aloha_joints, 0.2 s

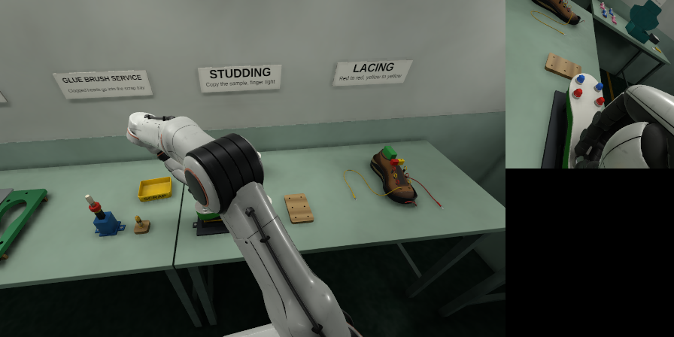R joints -28 41 71 -64 124 105, 599 181 147, 1 0 -100, -47 -88 0, 3, tips 21 53 177, 34 78 178, 8 76 178, -15 61 79, -31 60 72. Torso joints 538. Base. Camera 24 140 761, 73 -17 -67, -22 -97 0
[-0.488, 0.707, 1.234, -1.109, 2.166, 1.833, 0.02, 0.021, 0.053, 0.177, 0.034, 0.078, 0.178, 0.008, 0.076, 0.178, -0.015, 0.061, 0.079, -0.031, 0.060, 0.072, 0.538, 0.000, 0.000, 0.000]

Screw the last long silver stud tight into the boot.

[-0.405, 0.826, 1.036, -1.093, 2.468, 1.970, 0.00, 0.022, 0.064, 0.173, 0.032, 0.073, 0.177, 0.008, 0.070, 0.175, -0.014, 0.061, 0.079, -0.030, 0.059, 0.073, 0.538, 0.000, 0.000, 0.000]
